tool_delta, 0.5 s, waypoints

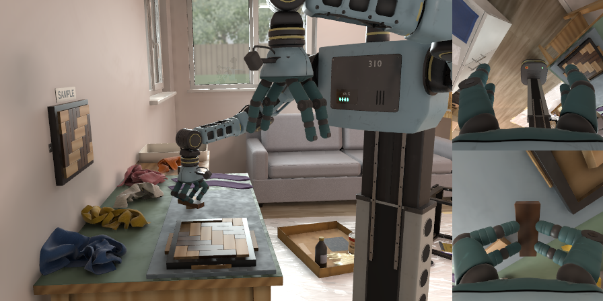R -128 431 1256, -1 100 1, -63 0 -78, 20, tips 19 -18 109, 19 18 109, -19 18 109, -19 -18 109. L 100 95 661, 0 100 0, -66 0 75, 112, tips 19 66 131, 19 -66 131, -19 -66 131, -19 66 131. Camera 491, 0 20 98, 100 2 0

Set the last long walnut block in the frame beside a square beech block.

R584535500500501435485t500506496i500489493m500489493r500510493 L500500500500500500500
